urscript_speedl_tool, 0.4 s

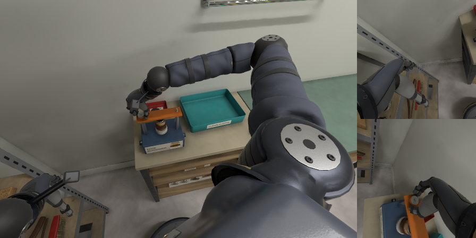R -156 466 416, 0 100 1, -89 0 46, 35, tips 15 21 125, 24 71 125, 6 72 126, -10 41 66, -21 39 59. L -340 484 114, 0 100 0, 68 0 -73, 96, tips 15 12 123, 21 -106 124, 4 -106 125, -13 -107 122, -28 -104 102. Base. Head -43 50. Camera 685, 0 77 64, 100 0 0

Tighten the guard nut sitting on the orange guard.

speedl(in_tool([0.000, 0.000, 0.000, 0.00, 0.00, 0.00]), a=5) # right
rq_move(162) # right
set_thumb([0.000, 0.000, 0.000]) # right
set_index([0.000, 0.000, 0.000]) # right
set_middle([0.000, 0.000, 0.000]) # right
set_ring([0.000, 0.000, 0.000]) # right
set_little([0.000, 0.000, 0.000]) # right
speedl(in_tool([0.000, 0.001, 0.001, 0.00, 0.00, 0.00]), a=5) # left
rq_move(0) # left
set_thumb([0.000, 0.000, 0.000]) # left
set_index([0.000, 0.000, 0.000]) # left
set_middle([0.000, 0.000, 0.000]) # left
set_ring([0.000, 0.000, 0.000]) # left
set_little([0.000, 0.000, 0.000]) # left
set_base([0.000, 0.000, 0.000])
set_head([0.00, 0.00])
